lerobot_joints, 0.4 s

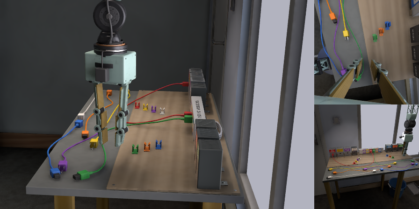R joints -7 42 137 2 0 113, 549 64 891, 1 0 -100, 95 -30 1, 36. Torso joints 222. Base. Camera 729 -1161 1330, -4 96 -27, 100 5 3
{"j1.pos": -7.0, "j2.pos": 42.5, "j3.pos": 137.1, "j4.pos": 1.9, "j5.pos": -0.1, "j6.pos": 112.8, "grip.pos": 21, "t1.pos": 222.3, "forward.pos": 0.0, "left.pos": 0.0, "turn_left.pos": 0.0}

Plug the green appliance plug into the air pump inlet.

{"j1.pos": -1.7, "j2.pos": 43.0, "j3.pos": 141.2, "j4.pos": 0.9, "j5.pos": -4.6, "j6.pos": 126.2, "grip.pos": 21, "t1.pos": 222.2, "forward.pos": 0.1, "left.pos": 0.0, "turn_left.pos": 0.0}
